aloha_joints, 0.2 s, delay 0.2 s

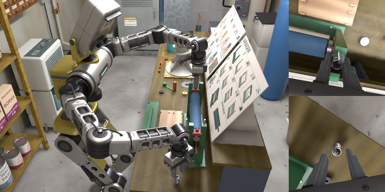R joints 88 52 -97 84 90 -81 -107, 500 -306 63, 0 0 -100, -65 -76 0, 35. L joints 102 24 -91 70 -81 97 -129, 534 128 219, 0 0 -100, -8 100 0, 21. Torso joints 353. Base. Camera 551 -1046 949, -19 80 -57, 98 21 -3
[1.786, 0.411, -1.590, 1.218, -1.406, 1.700, -2.249, 0.19, 1.536, 0.903, -1.701, 1.474, 1.564, -1.409, -1.863, 0.32, 0.353, 0.000, 0.000, 0.000]

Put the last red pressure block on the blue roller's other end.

[1.785, 0.411, -1.591, 1.217, -1.406, 1.700, -2.250, 0.17, 1.490, 0.893, -1.707, 1.456, 1.542, -1.364, -1.866, 0.40, 0.353, 0.000, 0.000, 0.000]
